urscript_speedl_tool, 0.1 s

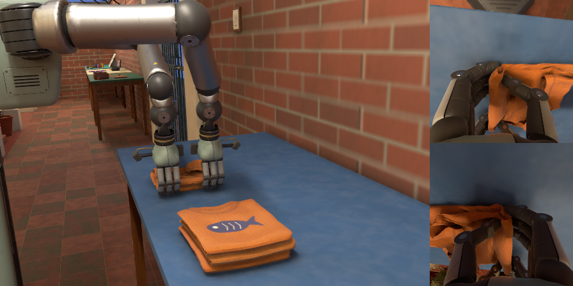R -35 425 1230, -4 99 12, 30 13 -95, 8, tips 0 -8 138, 23 14 143, 0 18 144, -23 15 143. L -164 426 1194, -4 99 13, -29 -14 95, 8, tips 0 8 138, 23 -13 143, 0 -18 144, -23 -15 144. Base. Camera 445, -1 24 97, 100 4 0

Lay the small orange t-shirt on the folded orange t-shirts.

speedl(in_tool([-0.005, -0.006, -0.002, 0.00, 0.00, 0.00]), a=5) # right
rq_move(255) # right
set_thumb([0.000, -0.036, 0.015]) # right
set_index([0.000, 0.018, 0.011]) # right
set_middle([0.000, 0.020, 0.005]) # right
set_ring([0.000, 0.022, 0.019]) # right
speedl(in_tool([0.001, 0.009, 0.001, 0.00, 0.00, 0.00]), a=5) # left
rq_move(255) # left
set_thumb([0.000, 0.053, 0.020]) # left
set_index([0.000, -0.023, 0.006]) # left
set_middle([0.000, -0.038, 0.011]) # left
set_ring([0.000, -0.028, 0.015]) # left
set_base([0.000, 0.000, 0.00])
